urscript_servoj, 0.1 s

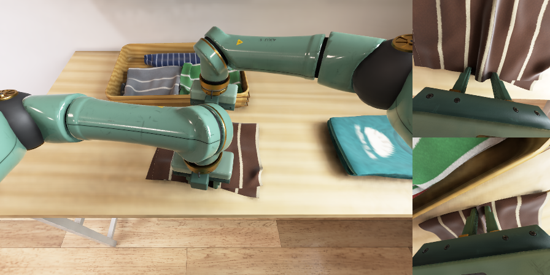R joints 101 7 -103 68 -113 93 -136, 567 -19 794, -5 0 -100, -19 -98 1, 17. L joints 86 15 -90 117 106 -114 129, 386 5 795, 6 -1 -100, -17 -99 0, 46. Torso joints 214. Base. Head 0 54. Camera 194 0 1236, 58 0 -81, 0 -100 0
servoj([1.7581, 0.1228, -1.7901, 1.1912, -1.9760, 1.6286, -2.3749]) # right
rq_move(215) # right
servoj([1.4974, 0.2658, -1.5741, 2.0344, 1.8547, -1.9984, 2.2445]) # left
rq_move(148) # left
set_torso([0.214])
set_base([0.000, 0.000, 0.0000])
set_head([-0.0004, 0.9492])

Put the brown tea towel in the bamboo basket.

servoj([1.7523, 0.1192, -1.7913, 1.1802, -1.9739, 1.6258, -2.3812]) # right
servoj([1.4860, 0.2682, -1.5737, 2.0278, 1.8440, -1.9934, 2.2329]) # left
rq_move(149) # left
